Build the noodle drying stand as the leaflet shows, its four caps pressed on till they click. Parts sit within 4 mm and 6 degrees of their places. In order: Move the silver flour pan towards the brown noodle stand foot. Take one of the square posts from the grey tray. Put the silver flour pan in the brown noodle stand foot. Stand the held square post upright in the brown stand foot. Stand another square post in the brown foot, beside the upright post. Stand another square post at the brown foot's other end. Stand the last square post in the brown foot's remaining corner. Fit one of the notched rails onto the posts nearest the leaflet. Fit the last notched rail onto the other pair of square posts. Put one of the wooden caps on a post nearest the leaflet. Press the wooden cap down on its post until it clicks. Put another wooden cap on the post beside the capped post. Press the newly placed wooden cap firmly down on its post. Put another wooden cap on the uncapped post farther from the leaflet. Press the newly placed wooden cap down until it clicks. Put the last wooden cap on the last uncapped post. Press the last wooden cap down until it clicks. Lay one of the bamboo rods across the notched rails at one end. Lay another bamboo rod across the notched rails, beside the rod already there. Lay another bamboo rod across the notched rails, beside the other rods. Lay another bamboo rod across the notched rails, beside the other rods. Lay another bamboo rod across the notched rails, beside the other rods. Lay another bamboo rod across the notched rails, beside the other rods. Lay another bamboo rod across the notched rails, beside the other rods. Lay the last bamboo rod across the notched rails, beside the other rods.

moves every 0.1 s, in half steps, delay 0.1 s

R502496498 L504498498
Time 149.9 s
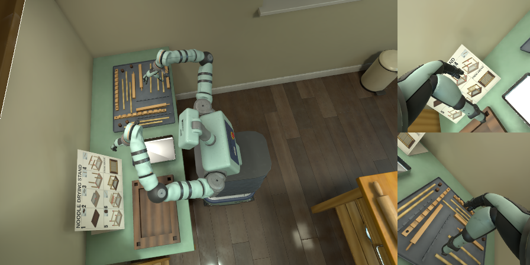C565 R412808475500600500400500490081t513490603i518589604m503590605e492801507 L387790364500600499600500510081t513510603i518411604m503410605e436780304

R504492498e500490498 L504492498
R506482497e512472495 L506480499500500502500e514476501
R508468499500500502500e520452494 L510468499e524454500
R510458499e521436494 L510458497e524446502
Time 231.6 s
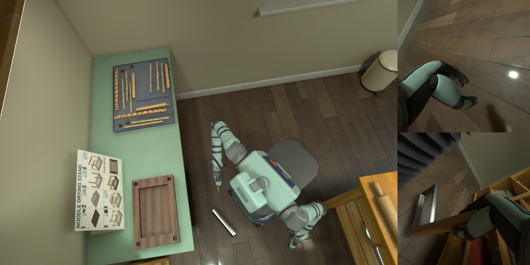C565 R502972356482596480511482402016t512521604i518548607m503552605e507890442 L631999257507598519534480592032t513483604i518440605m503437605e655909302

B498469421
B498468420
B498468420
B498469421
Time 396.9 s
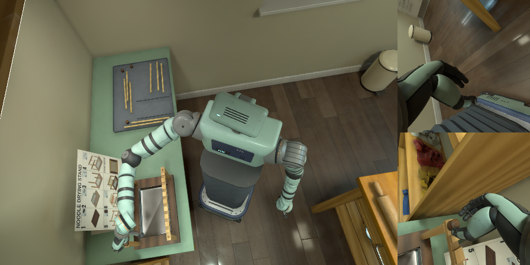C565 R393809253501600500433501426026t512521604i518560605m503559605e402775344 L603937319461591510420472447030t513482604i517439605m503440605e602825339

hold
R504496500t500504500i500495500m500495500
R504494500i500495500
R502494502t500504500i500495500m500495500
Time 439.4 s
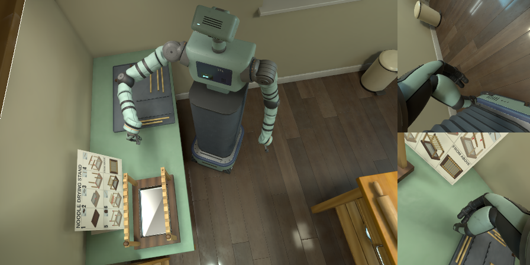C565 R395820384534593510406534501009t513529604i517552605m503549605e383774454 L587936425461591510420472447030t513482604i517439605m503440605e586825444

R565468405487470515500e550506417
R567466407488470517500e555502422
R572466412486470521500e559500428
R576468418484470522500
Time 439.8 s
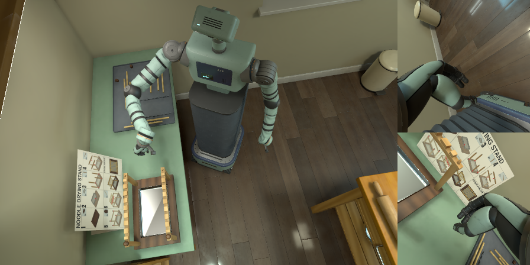C565 R409813362520598510405521477009t513529604i517552605m503549605e394774435 L587937425461591510420472447030t513482604i517439605m503440605e586825444

R579468426484472522500
R578468434484472524500
R569472447486476521500
R555480462488482517500
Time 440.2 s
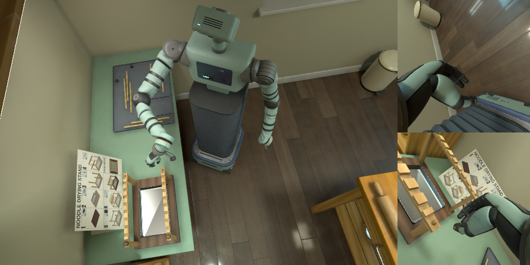C565 R426806345501600502411502455009t513529604i517552605m503549605e408772421 L587937425461591510420472447030t513482604i517439605m503440605e586825444

R528504481493490509500
R508522497
R498518502
hold
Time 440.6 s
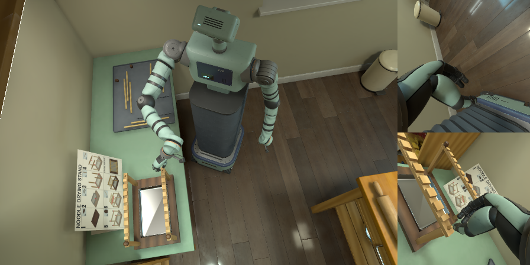C565 R431807341495600498414494450009t513529604i517552605m503549605e414772417 L588937425461591510420472447030t513482604i517439605m503440605e586825444

hold
hold
hold
hold
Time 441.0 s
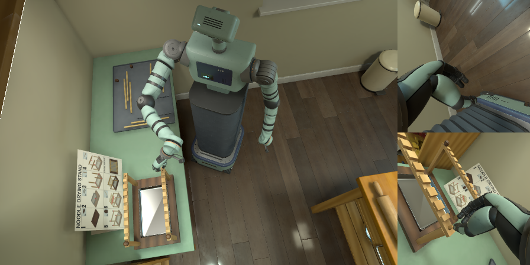C565 R431808341495600498414495450009t513529604i517552605m503549605e414773417 L587937425461591510420472447030t513482604i517439605m503440605e586825444

R499498506
R497498508
hold
hold
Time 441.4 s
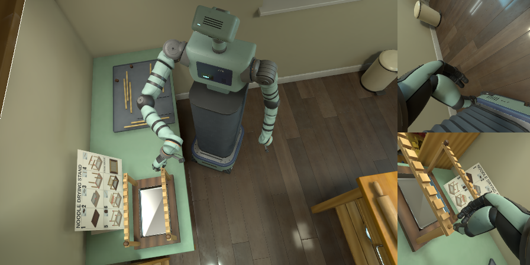C565 R431808341495600498414495450009t513529604i517552605m503549605e413773417 L587937425461591510420472447030t513482604i517439605m503440605e586825444

hold
Re512526503
R500496502e533560509
Re549574511
R500498502498500502500e557570510
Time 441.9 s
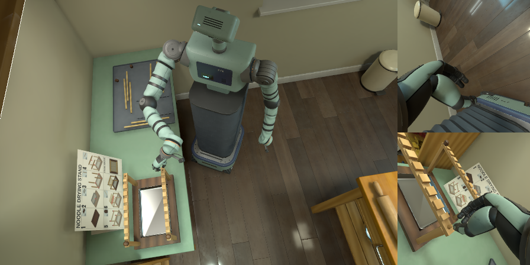C565 R431808341496600498414495450009t513529604i517552605m503549605e417779418 L588937425461591510420472447030t513482604i517439605m503440605e586825444

R500500504e561560510
Re563550508
Re567540505
R498500502e567532505
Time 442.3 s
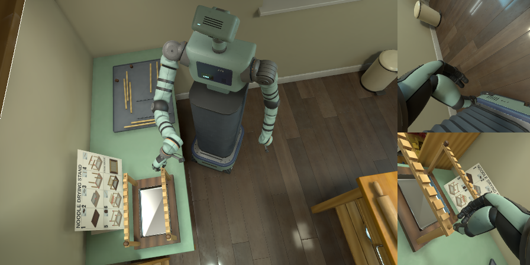C565 R431808341496600497414495450009t513529604i517552605m503549605e430792420 L588937425461591510420472447030t513482604i517439605m503440605e586825444

R498498504500500502500e549518503
R498498504e520508502
R498498502
hold
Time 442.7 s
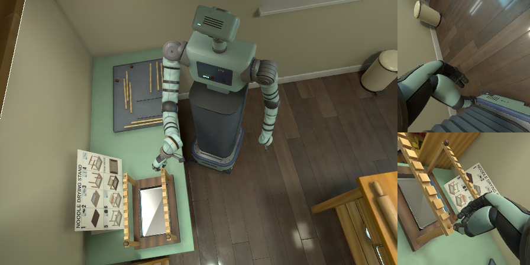C565 R431808341495600498414495450009t513529604i517552605m503549605e439797421 L588937425461591510420472447030t513482604i517439605m503440605e586825444

hold
R485502530498510502500t500495500i500502500m500505500
R468512560496520502500t500490500i500507500m500510500
R456520581494528503500t500489500i500509500m500511500
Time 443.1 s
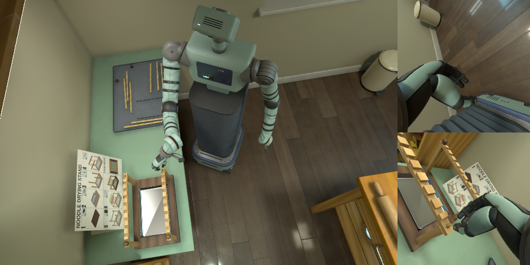C565 R429808344494600497412493452010t513528604i517553605m503550605e440799422 L587937425461591510420472447030t513482604i517439605m503440605e586825444

R447522594494536505500
R442526602494540505500
R440528606494540505500e505552566
R441528608494540505500e501546568
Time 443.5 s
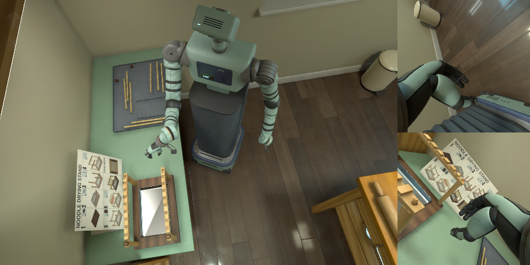C565 R419814363491599493404490476030t513518604i517561605m503561605e442811435 L588937425461591510420472447030t513482604i517439605m503440605e586825444

R441528608494540505500e505540568
R441526608497542506500e507534566
R439526609497542506500e505530566
R439528609494540505500e503526566
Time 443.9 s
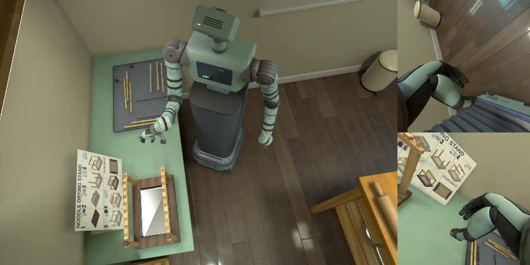C565 R406820386485599492401486506031t513518604i517562605m503561605e443821450 L588937425461591510420472447030t513482604i517439605m503440605e586825444

R441528608494540505500e501522566
R440528606494542505500e500518564
R440528606494542505500e498514562
R440526606494540505500
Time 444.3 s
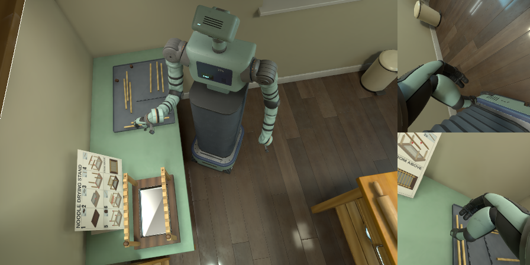C565 R393826410480598492408484536031t513518604i517562605m503561605e443826465 L588937425461591510420472447030t513482604i517439605m503440605e586825444

R440526606495540507500
R440526606495542507500
R440528606494542505500e493502551
R440528606494540505500
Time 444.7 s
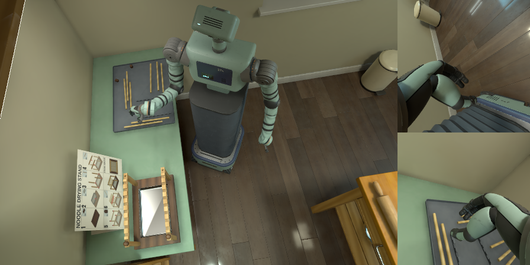C565 R379833433474596494424484563031t513518604i517562605m503561605e443828478 L587937425461591510420472447030t513482604i517439605m503440605e586825444

R440526604494540505500
R440526604494540505500
R442526606494540505500e481496536
R442526604495540507500e475494535
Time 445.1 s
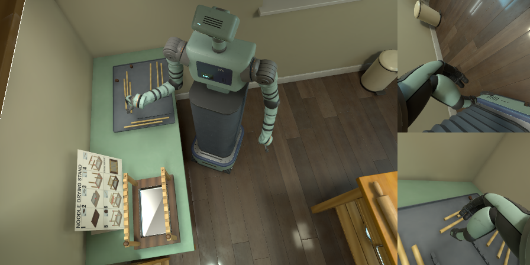C565 R366839456471596498447486584031t513518604i517562605m503561605e441828487 L587937425461591510420472447030t513482604i517439605m503440605e586825444

R440526604495540507500e475494529
R440526604492540505500e470492523
R442526604492540505500e464490522
R442524602495540507500e460486520
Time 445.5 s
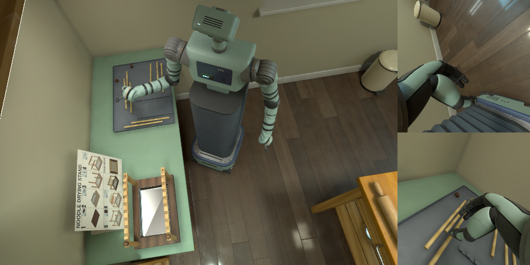C565 R353846480467594502476489596031t513518604i517562605m503561605e435826493 L587937425461591510420472447030t513482604i517439605m503440605e586825444

R442526602494538505500e453484517
R442526602494538505500e445478518
R442524602495540507500e440472518
R443522598493538507500e435466517
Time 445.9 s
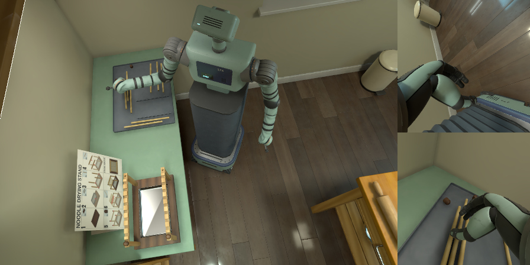C565 R340852503466594508506494600031t513518604i517562605m503561605e425822497 L587937425461591510420472447030t513482604i517439605m503440605e586825444

R447522594492536505500e431462517
R456518579494530505500
R466514562496524504500
R481518534
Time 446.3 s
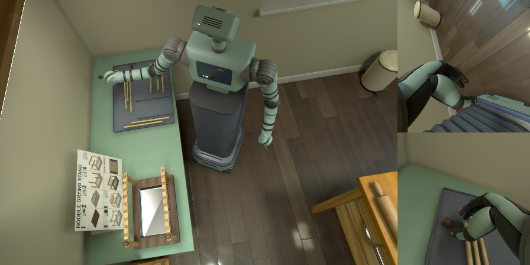C565 R328858524465593513532499595031t513518604i517562605m503561605e410814501 L587936425461591510420472447030t513482604i517439605m503440605e586825444

R495522509
R500512498
R502500498500500500500
R502496498
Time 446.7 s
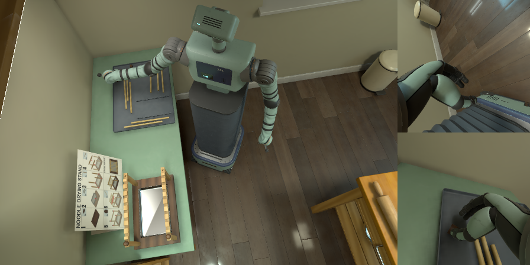C565 R326863529465593514538500593031t513518604i517562605m503561605e406811502 L587936425461591510420472447030t513482604i517439605m503440605e586825444

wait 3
R502496498
R504496496
R504496496
hold
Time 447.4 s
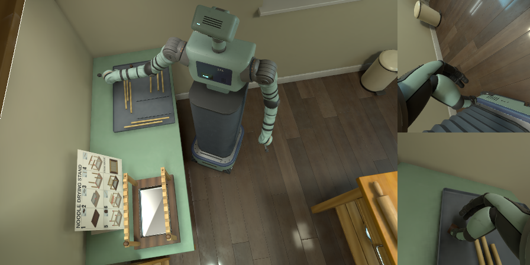C565 R326863528465593514538500593031t513518604i517562605m503561605e406811501 L587936425461591510420472447030t513482604i517439605m503440605e586825444

hold
R500506498
R500516498
R500522498
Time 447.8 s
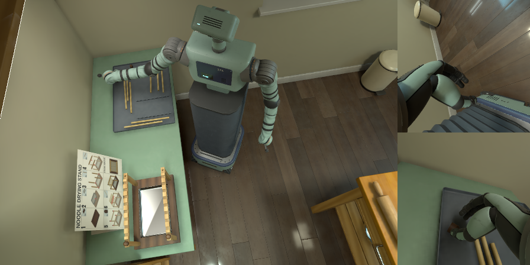C565 R326863528465593514538500593031t513518604i517562605m503561605e406811501 L587936425461591510420472447030t513482604i517439605m503440605e586825444

R502526498
R502524496
R500516496
R500506498
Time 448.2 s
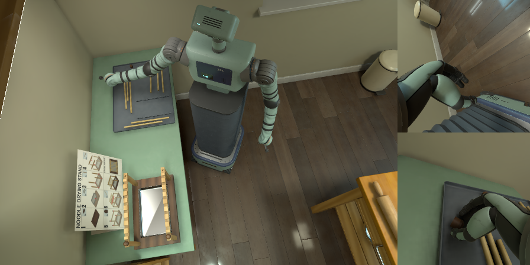C565 R326870528465593514538500593031t513518604i517562605m503561605e404810500 L587936425461591510420472447030t513482604i517439605m503440605e586825444

hold
hold
Rt501507500i500494500
Rt501509500i500491500
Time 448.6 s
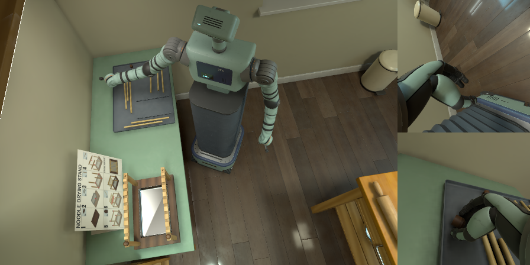C565 R326870527465593514538500593031t513518604i517562605m503561605e403809499 L587937425461591510420472447030t513482604i517439605m503440605e586825444

hold
hold
Rt500503500i501496500
Rt500505500i501494500
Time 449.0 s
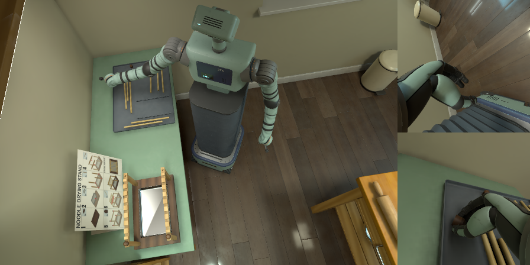C565 R326870527465593514538500593021t514524605i517555606m503561605e403809499 L587937425461591510420472447030t513482604i517439605m503440605e586825444

Rt500507499i501492499
Rt500508498i500490498
Rt501509497i499490497
Rt501510496i498490496
